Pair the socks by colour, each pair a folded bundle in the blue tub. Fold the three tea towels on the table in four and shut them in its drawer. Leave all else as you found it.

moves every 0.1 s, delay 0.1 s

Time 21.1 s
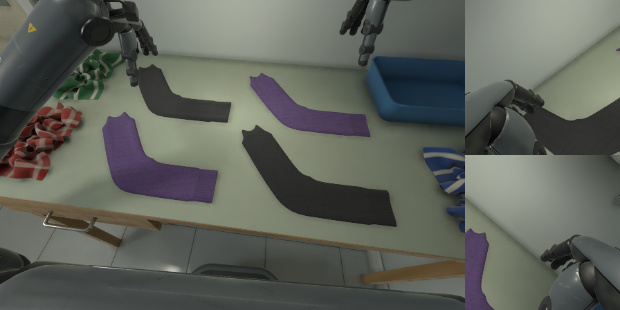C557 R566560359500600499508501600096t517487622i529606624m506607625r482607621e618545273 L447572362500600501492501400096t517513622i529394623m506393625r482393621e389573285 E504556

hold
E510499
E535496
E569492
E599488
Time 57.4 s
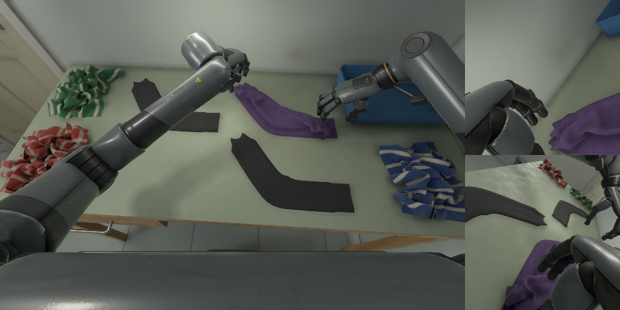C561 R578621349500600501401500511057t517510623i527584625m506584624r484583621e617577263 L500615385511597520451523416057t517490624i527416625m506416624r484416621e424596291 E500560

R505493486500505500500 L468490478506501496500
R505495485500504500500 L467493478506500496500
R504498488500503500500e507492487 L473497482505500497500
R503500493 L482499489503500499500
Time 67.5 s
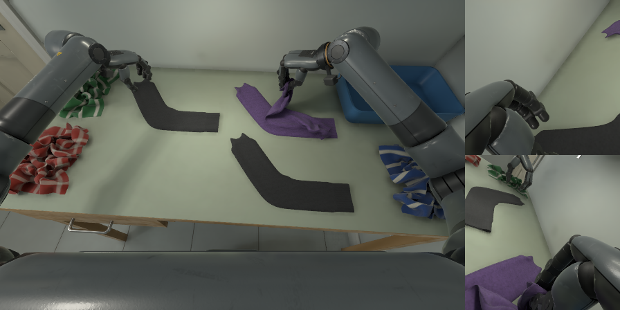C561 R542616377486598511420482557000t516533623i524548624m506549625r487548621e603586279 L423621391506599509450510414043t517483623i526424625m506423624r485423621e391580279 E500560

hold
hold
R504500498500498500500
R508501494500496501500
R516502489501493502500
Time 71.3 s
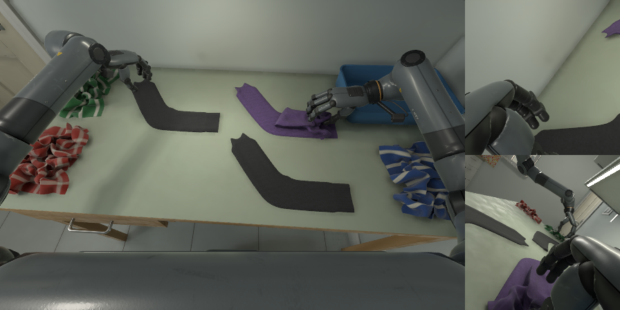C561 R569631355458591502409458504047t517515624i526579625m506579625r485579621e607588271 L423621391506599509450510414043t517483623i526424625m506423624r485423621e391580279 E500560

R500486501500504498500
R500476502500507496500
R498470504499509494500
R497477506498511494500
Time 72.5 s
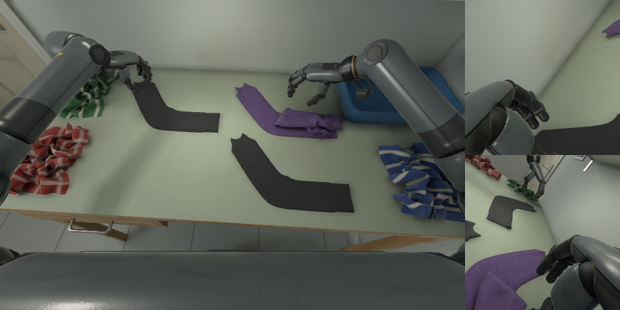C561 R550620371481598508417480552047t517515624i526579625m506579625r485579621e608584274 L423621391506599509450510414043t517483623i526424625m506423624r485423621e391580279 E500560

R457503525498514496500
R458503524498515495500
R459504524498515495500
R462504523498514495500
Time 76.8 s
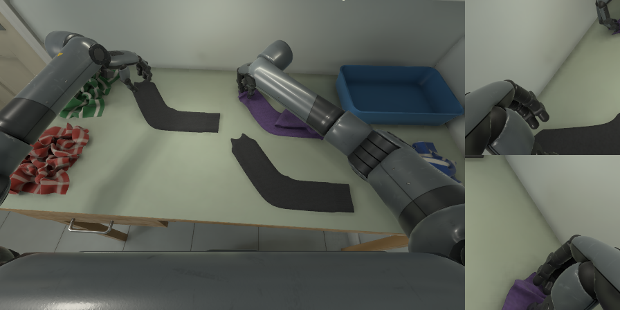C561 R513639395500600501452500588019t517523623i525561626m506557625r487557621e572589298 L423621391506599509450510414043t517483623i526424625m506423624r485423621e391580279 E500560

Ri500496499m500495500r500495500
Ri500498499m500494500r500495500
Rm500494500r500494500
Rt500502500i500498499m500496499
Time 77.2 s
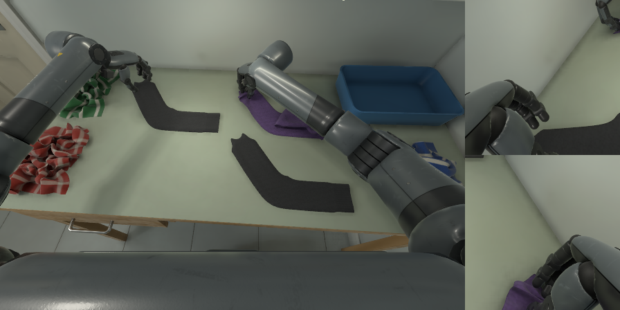C561 R513639395500600501452500588015t517523623i524557625m506551625r487551621e572589298 L423621391506599509450510414043t517483623i526424625m506423624r485423621e391580279 E500560

Rt501513498i499492498m500497498
Rt502524494i499487495m500495496
Rt503531490i499484493m500493496
Ri499487495m500493497
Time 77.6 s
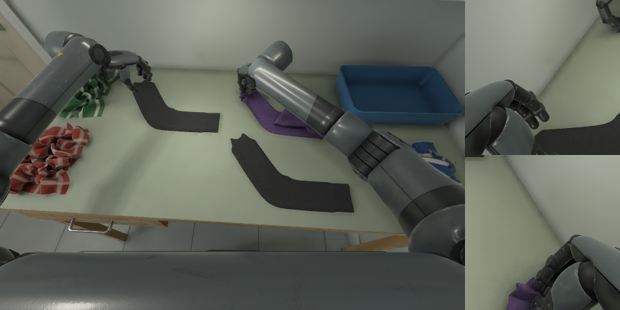C561 R513640395500600500452500588000t517533622i524550623m506549623r487548621e572589298 L423621391506599509450510414043t517483623i526424625m506423624r485423621e391580279 E500560

hold
Rt503524491i499486495m500491497
Rt503525490i499486494m500490496
Rt503526490i499485494
Rt503527490i499485494
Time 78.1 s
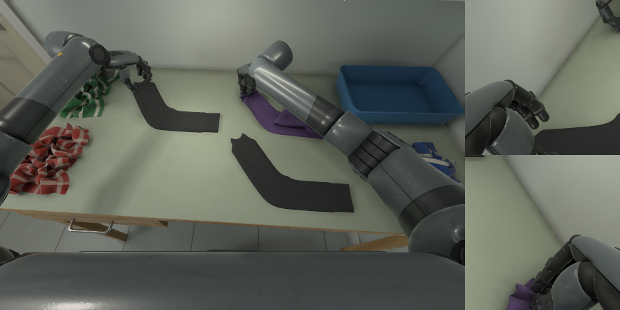C561 R513639395500600500452500588000t517532623i524548624m506547624r487548621e572589298 L423621391506599509450510414043t517483623i526424625m506423624r485423621e391580279 E500560

Ri499485493
Rt503529489i499484493
R501502499
R502499498
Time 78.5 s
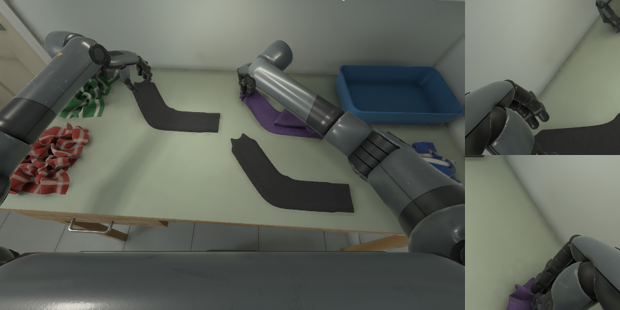C561 R513639395500600500452500588000t517532623i524548624m506547625r487548621e572589298 L423621391506599509450510414043t517483623i526424625m506423624r485423621e391580279 E500560

R504494498500499500500t504530488i499483492
R507484496500497500500
R509476493500495500500
R510475492500494500500
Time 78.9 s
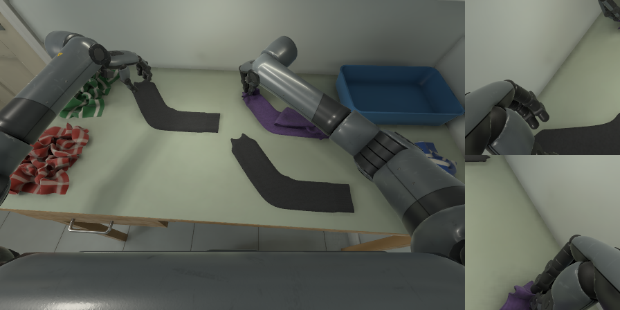C561 R516633393500600501448500586000t517532624i524548624m506547625r487548621e576588297 L423622391506599509450510414043t517483623i526424625m506423624r485423621e391580279 E500560

R512478492500494500500
R513481491500494501500
R514483490501493501500
R516485490502492502500
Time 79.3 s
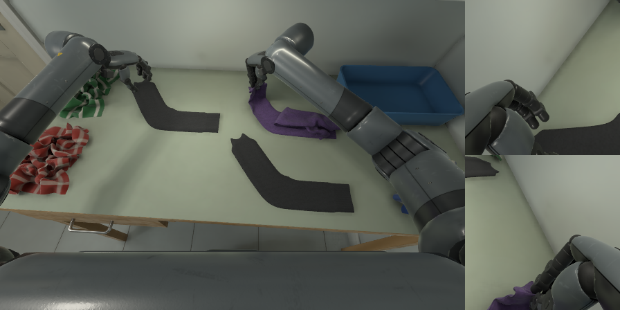C561 R521625389500600502440498580000t517532624i524548624m506547625r487548621e584586295 L423622391506599509450510414043t517483623i526424625m506423624r485423621e391580279 E500560

R518487489502491503500
R520487488503491504500
R521488487503491504500
R522490486503490503500
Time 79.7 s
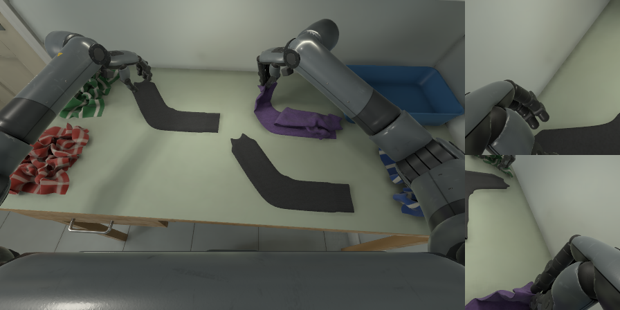C561 R531618384493600507429490570000t517533624i524548624m506547625r487548621e594585289 L423621391506599509450510414043t517483623i526424625m506423624r485423621e391580279 E500560

R523491486503490503500
R525493485502491504500
R525495485502492504500
R520497489502494503500
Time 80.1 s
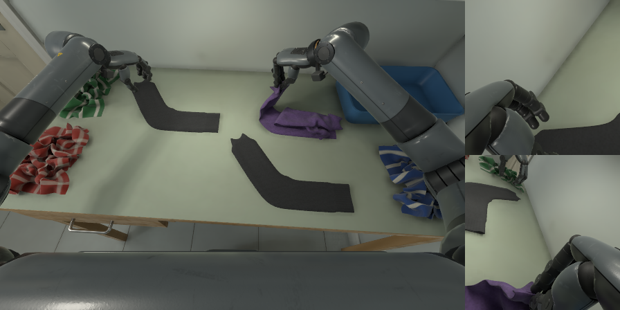C561 R541615377487599510421483559000t517533624i524548624m506547625r487548621e603584281 L423621391506599509450510414043t517483623i526424625m506423624r485423621e391580279 E500560

R512499493501496501500
R505500497
R501500499500499500500
R500500500
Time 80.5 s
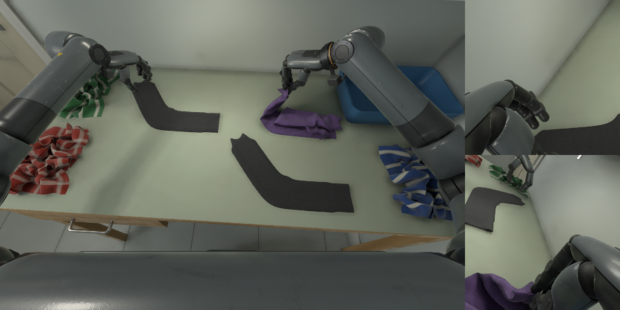C561 R543615376486598511420483557000t517533624i524548624m506547625r487548621e605584278 L423622391506599509450510414043t517483623i526424625m506423624r485423621e391580279 E500560

hold
hold
hold
R503500498500498501500
R508500495500496501500e507496496
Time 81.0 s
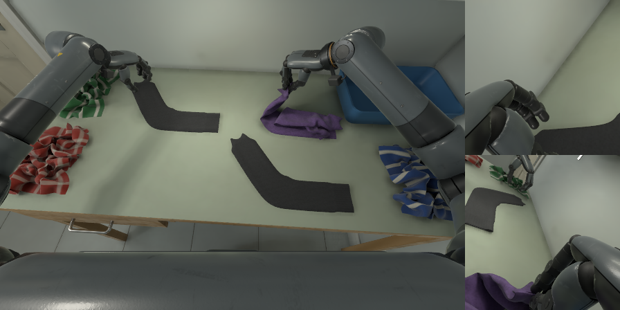C561 R543615376486598511419482556000t517533624i524548624m506547625r487548621e605584278 L423622391506599509450510414043t517483623i526424625m506423624r485423621e391580279 E500560

R516501490501493502500
R522502486501491504500
R523504485501489504500
R523505485502489504500
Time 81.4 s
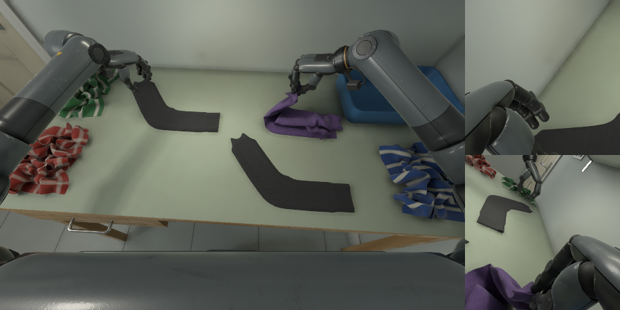C561 R552616370479597510413477543000t517533623i524548624m506547625r487548621e609583274 L423621391506599509450510414043t517483623i526424625m506423624r485423621e391580279 E500560

R522506486502489504500
R521507486501488504500
R520508487501488504500
R519508488501489504500
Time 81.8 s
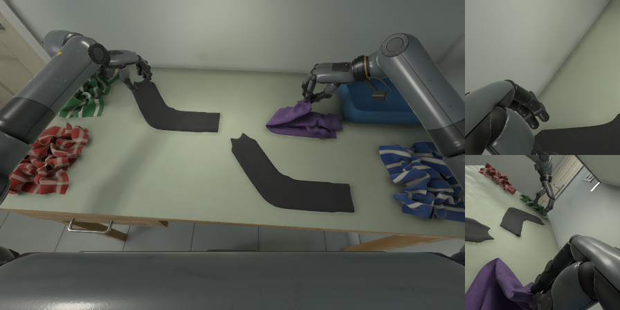C561 R560619364472596509409471529000t517533623i524548624m506547625r487548621e611584269 L423621391506599509450510414043t517483623i526424625m506423624r485423621e391580279 E500560

R519510488501489505500
R519514488500488506500
R518517489500488506500
R516517490501489506500
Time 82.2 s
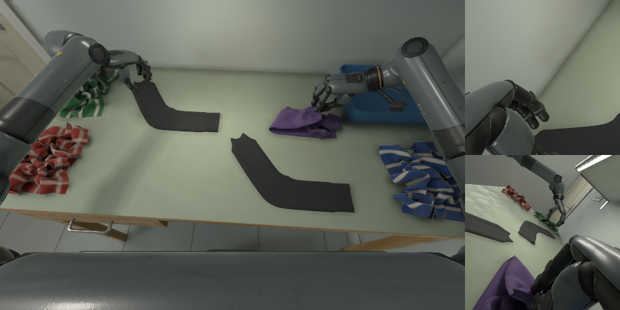C561 R569625358462592505408461510000t517533623i524548624m506547625r487548621e609586270 L423621391506599509450510414043t517483623i526424625m506423624r485423621e391580279 E500560

R511514493501491505500
R506509496500494503500
R503504498
hold
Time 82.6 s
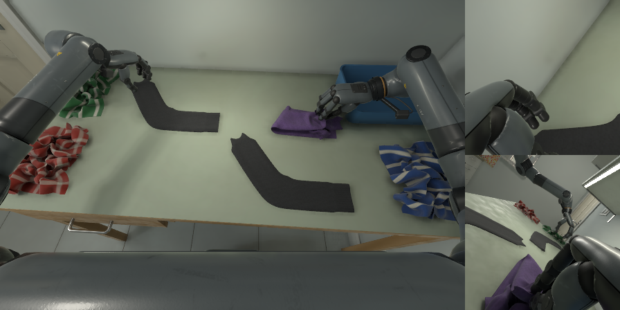C561 R571629356458591502410458504000t517533623i524548624m506547625r487548621e607587272 L423621391506599509450510414043t517483623i526424625m506423624r485423621e391580279 E500560

R500500499
hold
Rt503529488i499484492m500492495
Rt502518494i500495497m500502498r499508501
Rt500495500i501515502m500521502r498522502
Rt500479501i503530501m500528502r497531500
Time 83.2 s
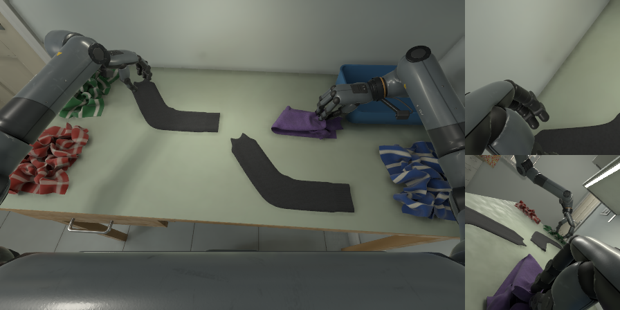C561 R571629356458591502409458504000t517535623i524550625m506550624r487552622e608587272 L423621391506599509450510414043t517483623i526424625m506423624r485423621e391580279 E500560

Rt500474501m500529500
Rt500482500i501515499m500516498r499512498
Rt500494499i501508498m500507498r500505499
Ri500504500
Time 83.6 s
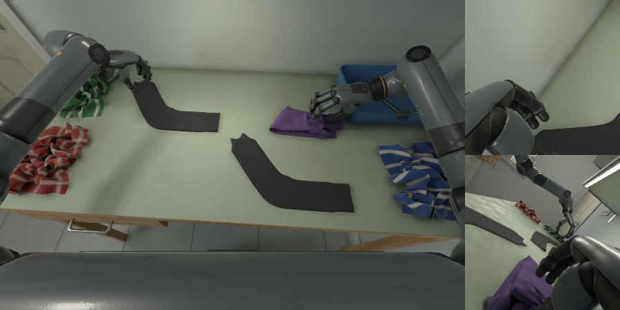C561 R571629356458591502409458504049t517512624i526577625m506580625r485579621e608587272 L423621391506599509450510414043t517483623i526424625m506423624r485423621e391580279 E500560

Ri500504500m500501500
Ri500501500
hold
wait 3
R501494500500501499500
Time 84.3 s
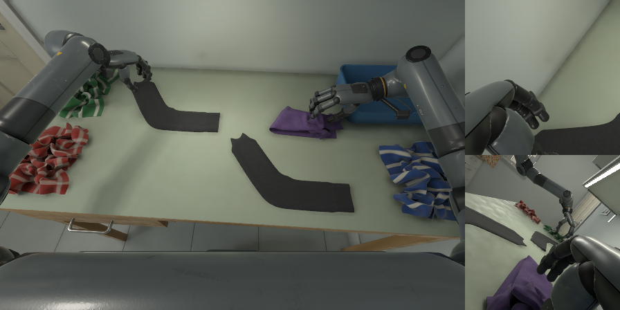C561 R571629356458591502409458504052t517512623i527581625m506581624r484581621e608587272 L423621391506599509450510414043t517483623i526424625m506423624r485423621e391580279 E500560

R502488499500502497500
R503479496500503495500
R504472493499505493500e516485486
R505473489499509493500e520484478
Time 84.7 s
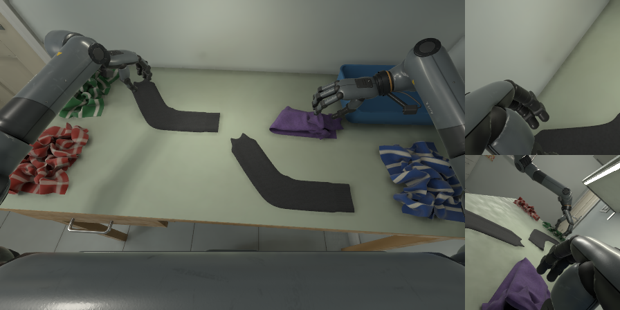C561 R573621355465594503407465509052t517512623i527581625m506581624r484581621e612583267 L423621391506599509450510414043t517483623i526424625m506423624r485423621e391580279 E500560

R504478484499513495500
R504483477499514496500
R504486473499514496500
R502491477499511497500
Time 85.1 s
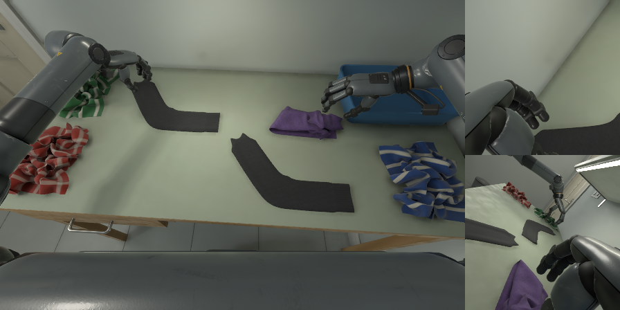C561 R575612346474596509408472528052t517512623i527581625m506581624r484581621e621577251 L423621391506599509450510414043t517483623i526424625m506423624r485423621e391580279 E500560

R501496485499506498500
hold
R500501499
hold
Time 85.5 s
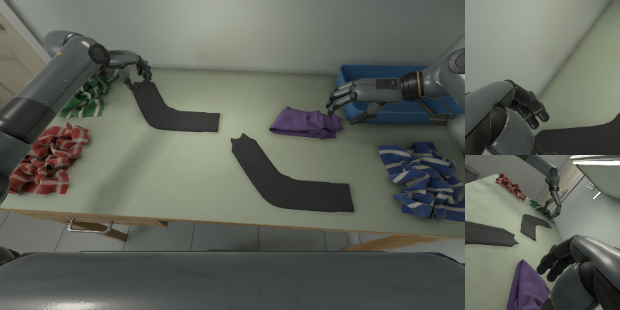C561 R575611342476597509409474533052t517512623i527581625m506581624r484581621e622575246 L423621391506599509450510414043t517483623i526424625m506423624r485423621e391580279 E500560

hold
hold
hold
R494501503500501499500t500495500i501506500m500506500r499506500
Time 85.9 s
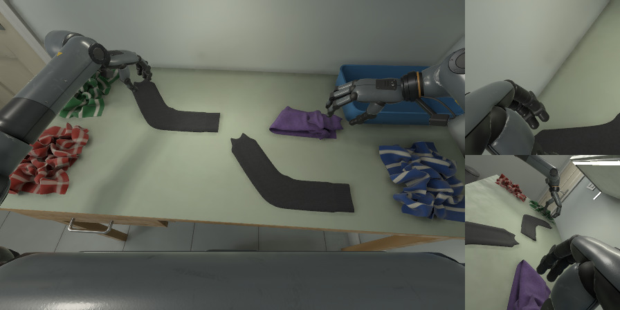C561 R575611342476597509409474533052t517512623i527581625m506581624r484581621e622575246 L423621391506599509450510414043t517483623i526424625m506423624r485423621e391580279 E500560

R486502508499501498500t500489500i501511500m500511500r499511500
R474505514499500496500i501510500m500510500r499510500
R465508519498500494500t500493500
R463511519498500493500i500502500
